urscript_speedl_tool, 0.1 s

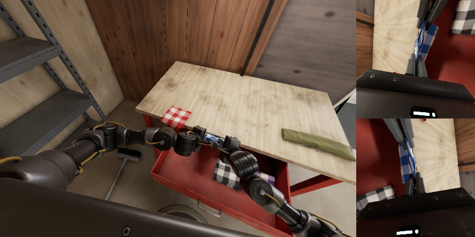R 212 591 342, -7 60 80, 25 -76 60, 5. L 135 591 373, 53 63 57, -25 76 -60, 4. Base. Camera 1457, 0 77 64, 100 0 0

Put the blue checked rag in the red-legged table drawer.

speedl(in_tool([-0.042, -0.050, 0.070, 0.20, -0.01, 0.16]), a=5) # right
rq_move(249) # right
speedl(in_tool([-0.022, 0.047, 0.082, -0.21, -0.02, -0.04]), a=5) # left
rq_move(249) # left
set_base([0.000, 0.000, 0.00])
